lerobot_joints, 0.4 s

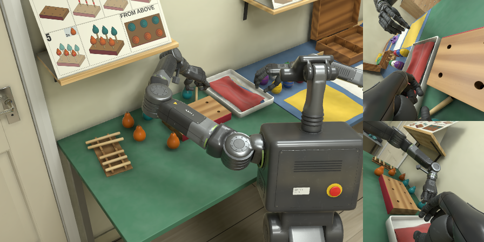R joints 112 34 -86 96 129 -36 -38, 542 55 127, 6 49 -87, 10 86 50, 26, tips 15 26 125, 21 67 126, 4 68 125, -12 68 122, -27 69 109. L joints -53 126 68 70 140 -69 -90, 626 318 60, 27 -4 -96, 2 100 -3, 11, tips 17 -28 106, 17 -66 108, 6 -43 75, -10 -40 66, -22 -39 60. Torso joints 109. Base. Camera -870 431 1083, 78 -2 -62, -3 -100 0
{"right_j1.pos": 112.0, "right_j2.pos": 34.1, "right_j3.pos": -86.4, "right_j4.pos": 95.8, "right_j5.pos": 129.5, "right_j6.pos": -35.7, "right_j7.pos": -37.8, "right_grip.pos": 28, "right_thumb_x.pos": 15.1, "right_thumb_y.pos": 26.0, "right_thumb_z.pos": 124.8, "right_index_x.pos": 20.9, "right_index_y.pos": 67.4, "right_index_z.pos": 125.6, "right_middle_x.pos": 4.0, "right_middle_y.pos": 67.6, "right_middle_z.pos": 125.5, "right_ring_x.pos": -12.5, "right_ring_y.pos": 68.2, "right_ring_z.pos": 121.9, "right_little_x.pos": -27.4, "right_little_y.pos": 69.4, "right_little_z.pos": 109.0, "left_j1.pos": -52.8, "left_j2.pos": 125.6, "left_j3.pos": 68.0, "left_j4.pos": 70.1, "left_j5.pos": 139.9, "left_j6.pos": -69.3, "left_j7.pos": -90.5, "left_grip.pos": 11, "left_thumb_x.pos": 17.1, "left_thumb_y.pos": -28.5, "left_thumb_z.pos": 106.2, "left_index_x.pos": 17.5, "left_index_y.pos": -65.8, "left_index_z.pos": 107.9, "left_middle_x.pos": 6.4, "left_middle_y.pos": -43.2, "left_middle_z.pos": 74.8, "left_ring_x.pos": -9.8, "left_ring_y.pos": -40.2, "left_ring_z.pos": 66.3, "left_little_x.pos": -21.7, "left_little_y.pos": -39.1, "left_little_z.pos": 60.0, "t1.pos": 108.5, "forward.pos": 0.0, "left.pos": 0.0, "turn_left.pos": 0.0}

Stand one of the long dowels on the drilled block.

{"right_j1.pos": 112.0, "right_j2.pos": 34.1, "right_j3.pos": -86.4, "right_j4.pos": 95.8, "right_j5.pos": 129.5, "right_j6.pos": -35.7, "right_j7.pos": -37.8, "right_grip.pos": 28, "right_thumb_x.pos": 15.1, "right_thumb_y.pos": 26.0, "right_thumb_z.pos": 124.8, "right_index_x.pos": 20.9, "right_index_y.pos": 68.1, "right_index_z.pos": 125.5, "right_middle_x.pos": 4.3, "right_middle_y.pos": 67.1, "right_middle_z.pos": 125.3, "right_ring_x.pos": -12.3, "right_ring_y.pos": 67.7, "right_ring_z.pos": 121.7, "right_little_x.pos": -27.5, "right_little_y.pos": 69.5, "right_little_z.pos": 108.9, "left_j1.pos": -53.2, "left_j2.pos": 126.8, "left_j3.pos": 66.6, "left_j4.pos": 68.1, "left_j5.pos": 140.8, "left_j6.pos": -68.5, "left_j7.pos": -84.3, "left_grip.pos": 12, "left_thumb_x.pos": 17.1, "left_thumb_y.pos": -28.6, "left_thumb_z.pos": 106.2, "left_index_x.pos": 17.5, "left_index_y.pos": -65.8, "left_index_z.pos": 107.9, "left_middle_x.pos": 6.4, "left_middle_y.pos": -43.2, "left_middle_z.pos": 74.9, "left_ring_x.pos": -9.8, "left_ring_y.pos": -39.9, "left_ring_z.pos": 65.5, "left_little_x.pos": -21.5, "left_little_y.pos": -39.1, "left_little_z.pos": 60.1, "t1.pos": 108.5, "forward.pos": 0.1, "left.pos": -0.1, "turn_left.pos": 0.0}
